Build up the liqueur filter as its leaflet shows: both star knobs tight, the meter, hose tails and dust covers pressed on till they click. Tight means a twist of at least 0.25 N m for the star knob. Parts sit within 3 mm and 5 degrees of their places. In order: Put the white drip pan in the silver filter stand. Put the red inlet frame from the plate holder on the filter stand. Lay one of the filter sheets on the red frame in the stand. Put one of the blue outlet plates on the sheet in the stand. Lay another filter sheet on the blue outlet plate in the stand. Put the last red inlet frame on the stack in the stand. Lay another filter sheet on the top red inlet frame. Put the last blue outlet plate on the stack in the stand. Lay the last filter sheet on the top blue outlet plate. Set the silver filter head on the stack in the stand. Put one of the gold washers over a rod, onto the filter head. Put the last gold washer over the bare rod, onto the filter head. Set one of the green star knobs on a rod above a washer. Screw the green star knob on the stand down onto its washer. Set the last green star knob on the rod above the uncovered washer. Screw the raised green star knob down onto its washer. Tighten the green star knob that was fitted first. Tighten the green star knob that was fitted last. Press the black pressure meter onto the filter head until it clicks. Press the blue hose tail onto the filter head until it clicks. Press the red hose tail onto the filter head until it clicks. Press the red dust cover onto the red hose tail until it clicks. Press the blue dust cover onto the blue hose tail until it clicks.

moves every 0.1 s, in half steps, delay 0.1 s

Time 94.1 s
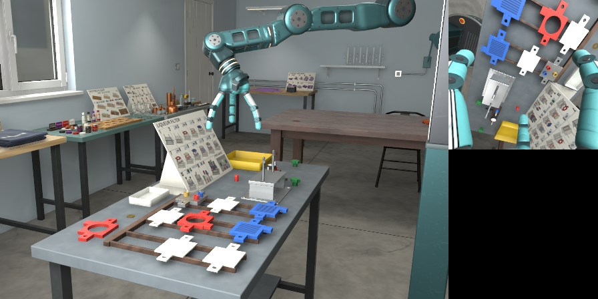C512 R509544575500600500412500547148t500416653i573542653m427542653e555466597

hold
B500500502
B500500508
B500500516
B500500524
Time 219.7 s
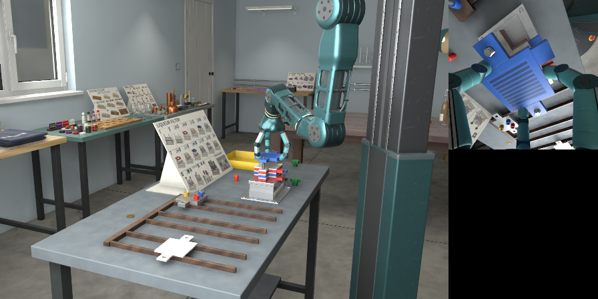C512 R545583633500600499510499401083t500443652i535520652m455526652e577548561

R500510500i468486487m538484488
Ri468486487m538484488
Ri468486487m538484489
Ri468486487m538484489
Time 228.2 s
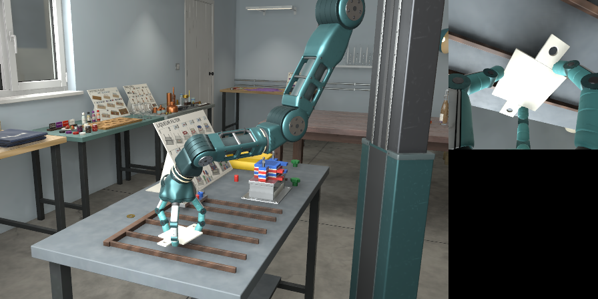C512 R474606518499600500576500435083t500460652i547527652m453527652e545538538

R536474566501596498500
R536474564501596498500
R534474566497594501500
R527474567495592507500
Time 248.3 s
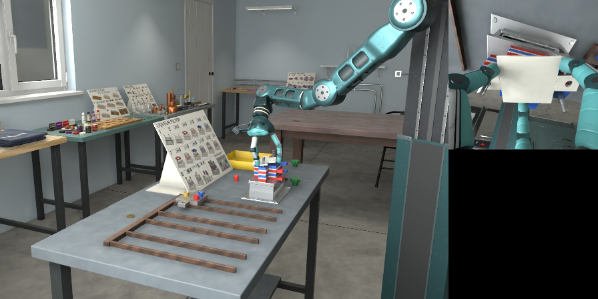C512 R539587634516598491561497579087t500454654i555532653m461523659e588521608

R499498501
hold
Rt500516496
hold
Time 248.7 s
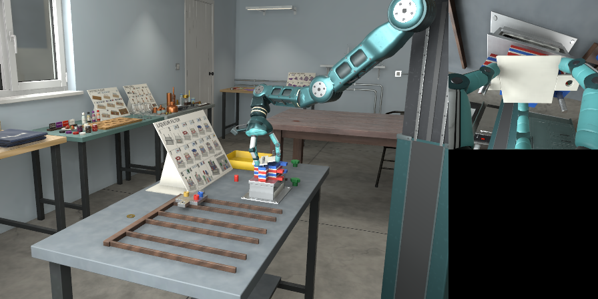C512 R539586634520598491560495580087t500454654i555532653m461523659e586519609

hold
R501494501503500506500
R501488499504500513500
R503484497506500516500
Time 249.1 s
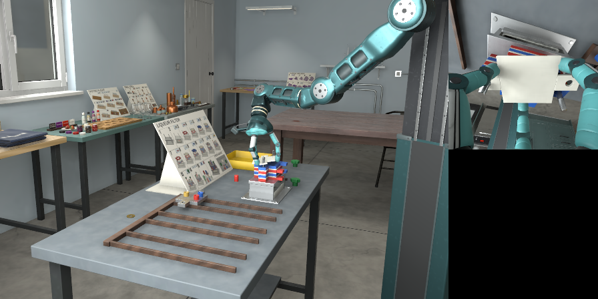C512 R539585634515599493560497580087t500454653i555532653m461523659e589523607

R503484497505500514500
R503486497505500514500
R503486497505500514500
R503486497505500512500
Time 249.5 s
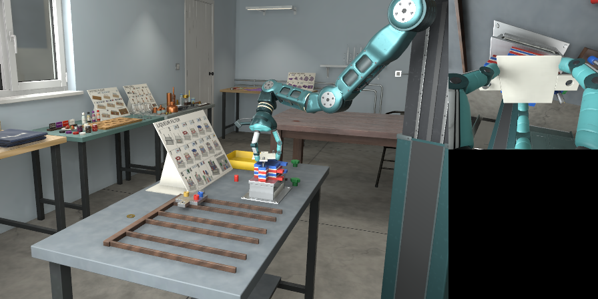C512 R539582634504600497560500580087t500454653i555532653m461523659e594529603

R503484497503500509500
R501484499
R500486500
R503488500500506500500
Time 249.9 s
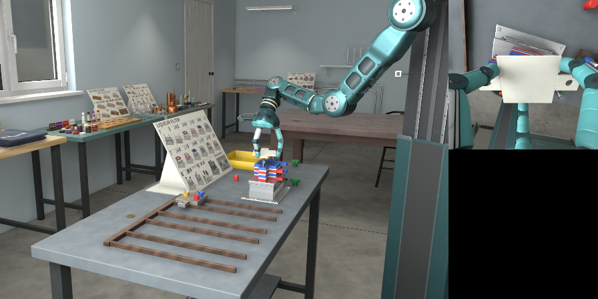C512 R540579633500600498560501580087t500454653i555532653m461523659e596530602

R506492497500514500500
R509496497500518500500
R510498496500518500500
R510498496500520500500
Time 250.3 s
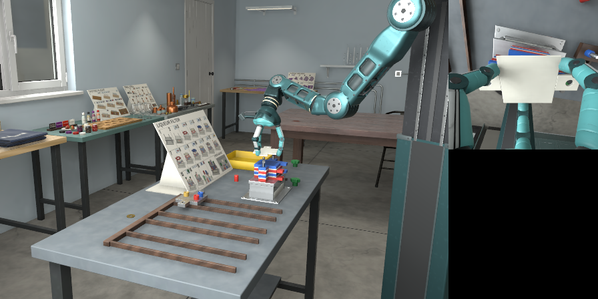C512 R541577633500600498569501572087t500454653i555532653m461523659e599532600

R509498497500520500500
R509498497500518500500
R507498499500516500500
R506500497500510500500
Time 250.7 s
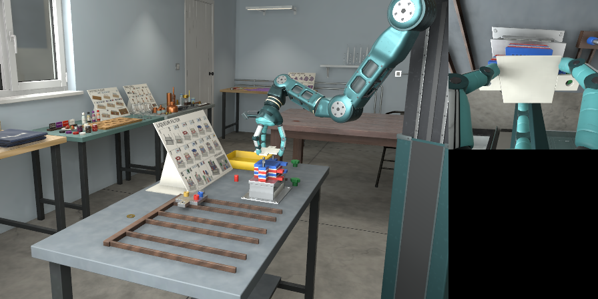C512 R543577632500600498577501563087t500454653i555532653m461523659e601534598

hold
hold
hold
R499502501
R499506501501500499500
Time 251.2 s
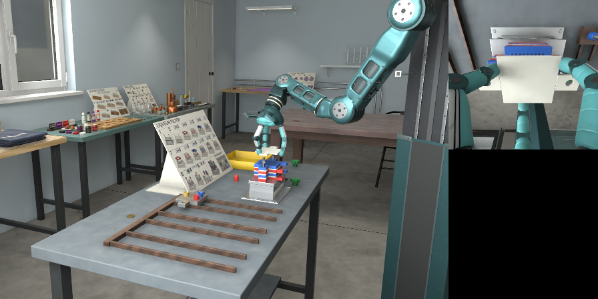C512 R543577632500600498579501561087t500454653i555532653m461523659e602535598

R499508501
R499510499
R500510500
R500510500
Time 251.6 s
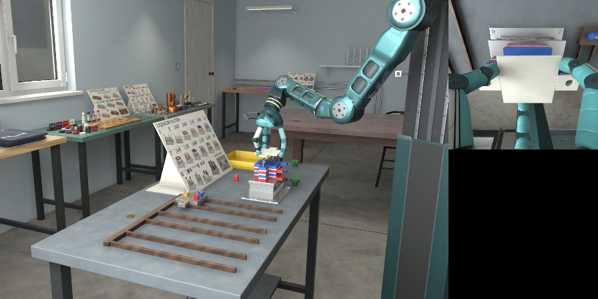C512 R543579632500600499579501561087t500454653i555532653m461523659e602535597

R500510500
R500512500
R500510500
Rt500515497m506497499
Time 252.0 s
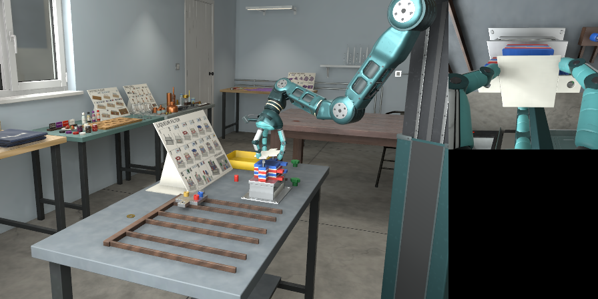C512 R543581632500600499579500561082t500454653i555532653m467519659e602535597

Rm505497499
Rt500515496m506497499
Ri481488500m506496499
R500500500500502500500i481488500m507496499
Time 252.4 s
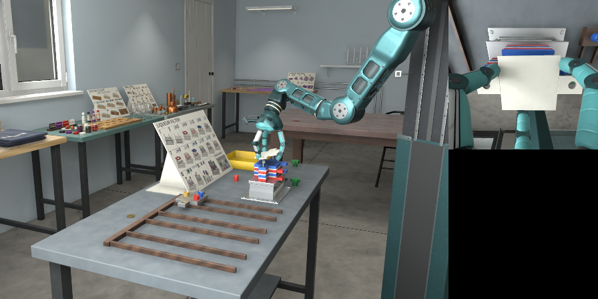C512 R543582632500600499579500561080t500454653i555532653m470517658e602535597

Ri482487499m507496498
R501500499500502500500
R501500499500502500500
R501500499500502500500
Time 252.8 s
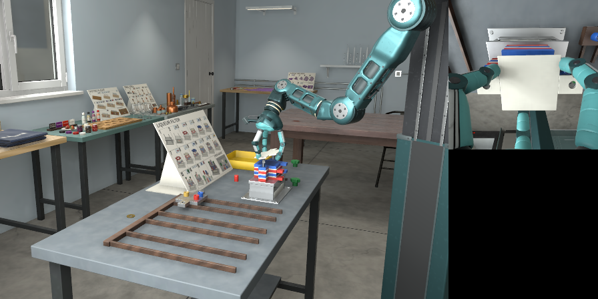C512 R543582632500600499580500560078t500455652i555532653m472516657e602536597

hold
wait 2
Rm485509501
Rt500515496m484509501
Rm483510501
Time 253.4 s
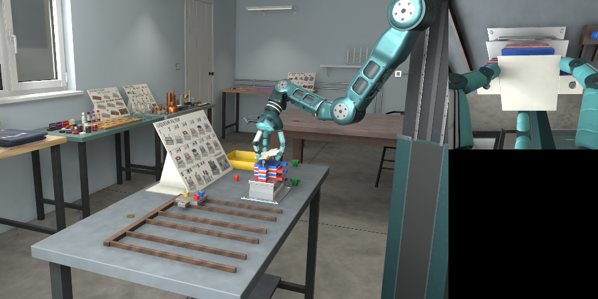C512 R543582632500600499581500559082t500455652i556532653m466519658e602536597

Rm483510499
Rt500515496m484509499
hold
Rm492504499
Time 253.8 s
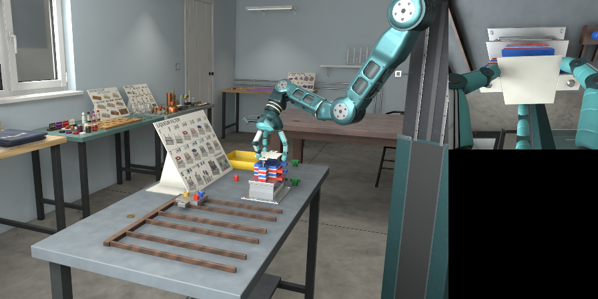C512 R543582632500600499581500559098t500455652i556532652m446531658e602536597

Rt500515495i479488499m494503499
hold
hold
hold
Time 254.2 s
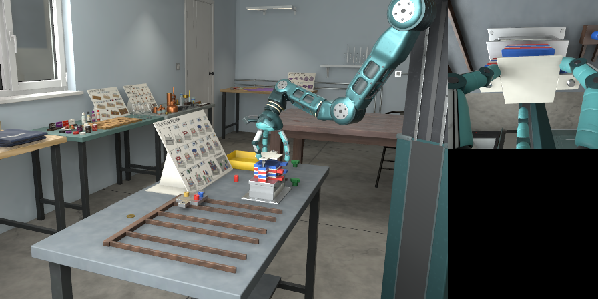C512 R543582632500600499581500559103t500455651i556532652m439535657e602536597

hold
R501498501
hold
R503498500
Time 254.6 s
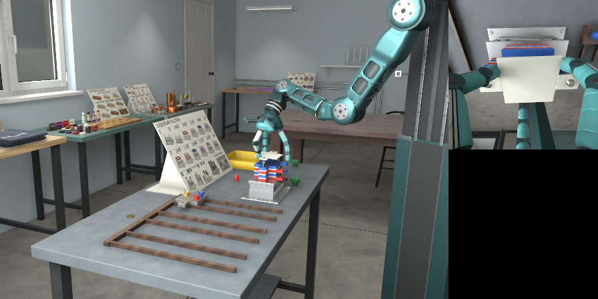C512 R543582632500600499581500559104t500455650i556532652m439535657e602536597

hold
hold
hold
R500502500501500499500
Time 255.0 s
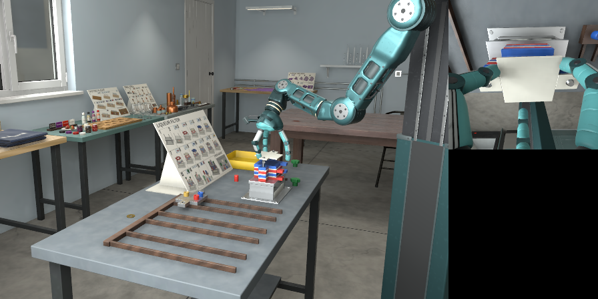C512 R543581632500600499581500559104t500455650i556532652m439535657e602536597

R500504500
R500506500503498500500
R500506500503498500500
R500508500
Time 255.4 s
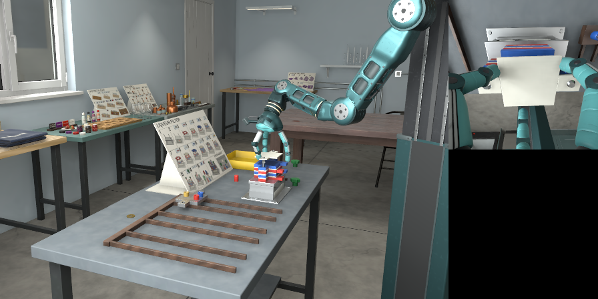C512 R543583632501600501580499560104t500455650i556532652m439535657e602536596

R500510500
R500510500
R500510500
R500510500
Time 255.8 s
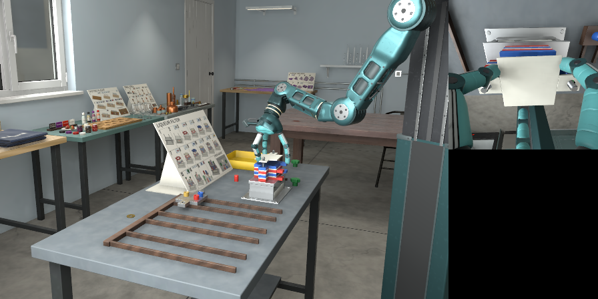C512 R543585632501600501580499560104t500455650i556532652m439535657e602536596

R500508500
R500506500
hold
hold
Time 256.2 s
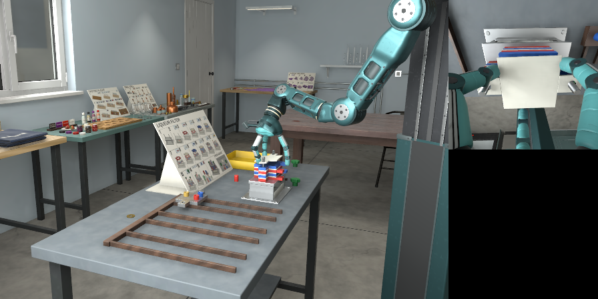C512 R543586632501600501580499560104t500455650i556532652m439535657e603536596

R500500500
hold
hold
R500500500501500499500
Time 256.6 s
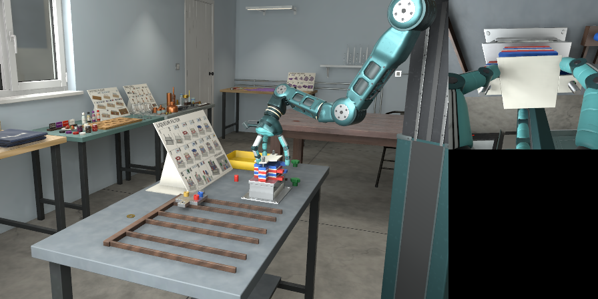C512 R543586632501600501580499559104t500455650i556532652m439535657e603536596

R497500500501502499500
hold
hold
hold
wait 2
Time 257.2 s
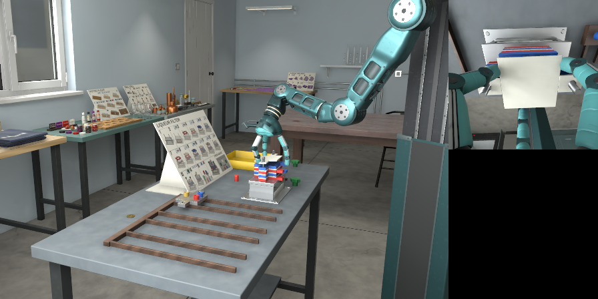C512 R543586632501600501581498559104t500456650i556532652m439535657e602536596

hold
R497502500
hold
hold
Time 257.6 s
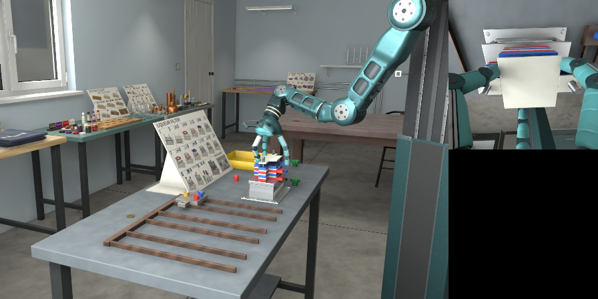C512 R543586632501600501581498559104t500456650i556532652m439535657e602536596

hold
R500504500
R500508500
R500510500
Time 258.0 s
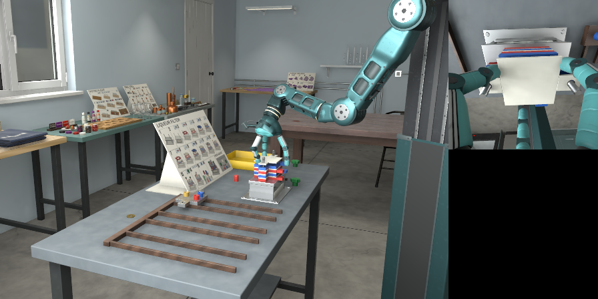C512 R543587632501600501581498558104t500456650i556532652m439535657e602536595

R499508501
R500506500
hold
hold
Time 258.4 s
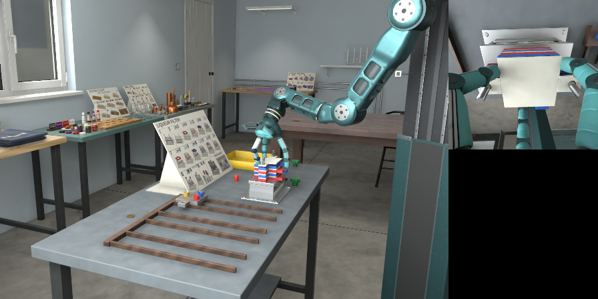C512 R543588632501600501581498558104t500456650i556532652m439535657e603536595

hold
Rt500507498i489494500m498501500
Rt500499500i500500501m499500500
Ri501500500
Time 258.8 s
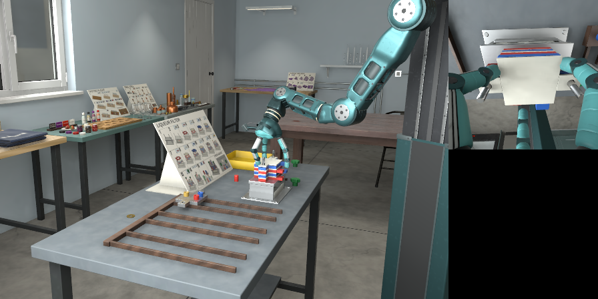C512 R543588632501600501581498559105t500455650i556533652m437536657e603536595

Rt500499500i501501500
Rt500499500i501501500
Rt500498500i502501500
Rt500486501i507504500m496502498
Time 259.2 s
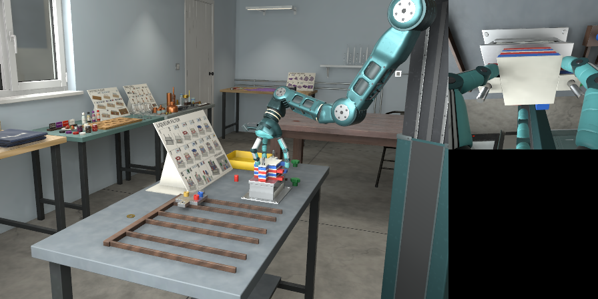C512 R543588632501600501581498559108t500453650i559534652m438536657e603536595

Rt500476501i508505500m493504497
Rt500478502i505503500m492505497
Ri499500500m493504498
Ri497498500m495503498
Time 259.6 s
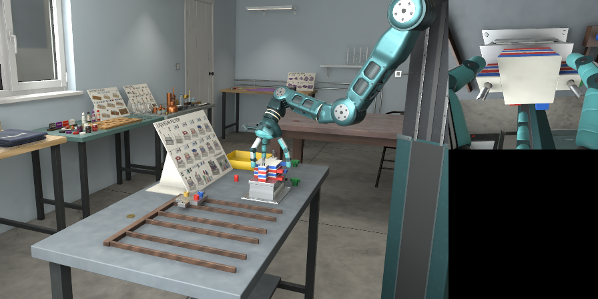C512 R543588632501600501581498559135t500429652i565538652m430540654e602536595

hold
R500488500
R500468500
R500448500
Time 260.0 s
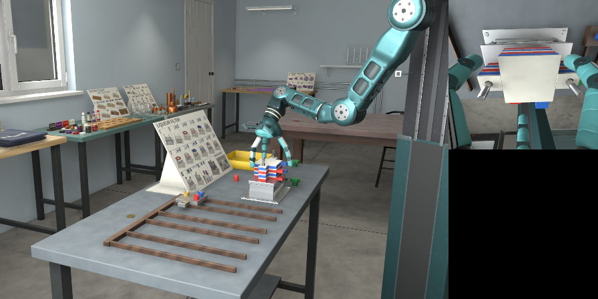C512 R542585632501600501581498559136t500428652i563536652m427542653e602536596

R500436500m501500500
R500440500m502499500
R500454500m503498500
R499474499m504498500
